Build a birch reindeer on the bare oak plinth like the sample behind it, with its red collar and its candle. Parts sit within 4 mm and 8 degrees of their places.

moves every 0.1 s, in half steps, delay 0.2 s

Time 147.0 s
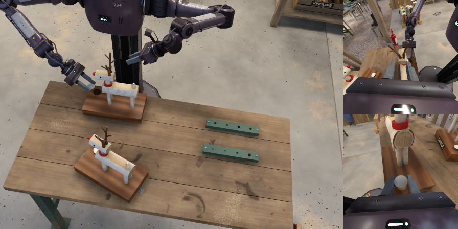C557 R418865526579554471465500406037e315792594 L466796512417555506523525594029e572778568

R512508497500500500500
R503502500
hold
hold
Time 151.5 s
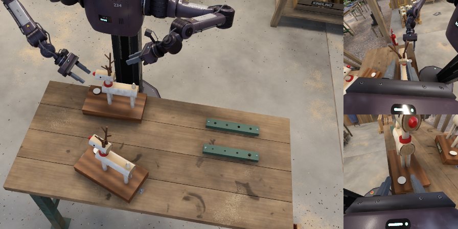C557 R411852530580554473468500405054e313786607 L466796511417555506523525594029e572778568

hold
hold
hold
hold
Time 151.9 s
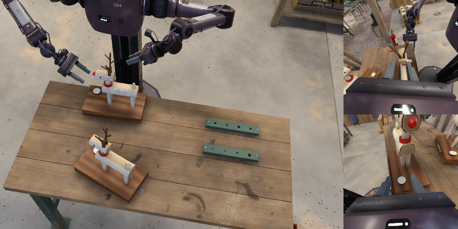C557 R411852530580554473468500405054e313786607 L466796511417555506523525594029e572778568

hold
hold
hold
hold
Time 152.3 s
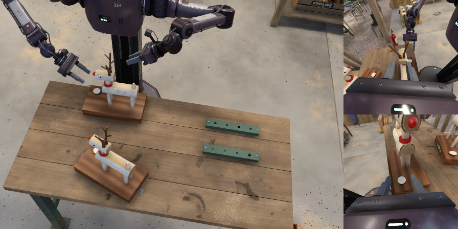C557 R411852530580554473468500405054e313786607 L466796511417555506523525594029e572778568

done
